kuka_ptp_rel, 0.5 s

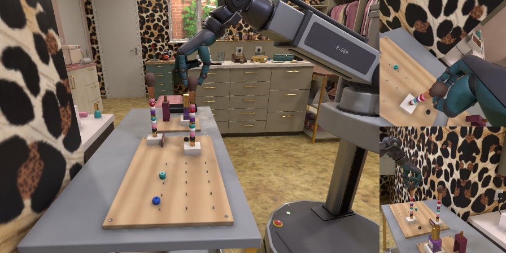R joints 1 112 67 -5 -75 7, 668 -4 220, 0 0 -100, 99 -13 0, 23, tips 15 28 121, 25 67 123, 6 64 122, -8 30 76, -18 31 67. Torso joints 525. Base. Camera 808 599 316, -20 -91 -35, -98 22 -2

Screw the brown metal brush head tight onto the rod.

PTP_REL {A1 -3.32, A2 -0.19, A3 4.8, A4 -10.97, A5 -3.02, A6 17.51}
GRIP(7.9)
SET_thumb({thumb_x 0.1, thumb_y -6.6, thumb_z 4.0})
SET_index({index_x -0.2, index_y 2.7, index_z 1.0})
SET_middle({middle_x 0.2, middle_y 2.8, middle_z 1.7})
SET_ring({ring_x 0.3, ring_y -1.6, ring_z -6.2})
SET_little({little_x 0.3, little_y -0.9, little_z -6.8})
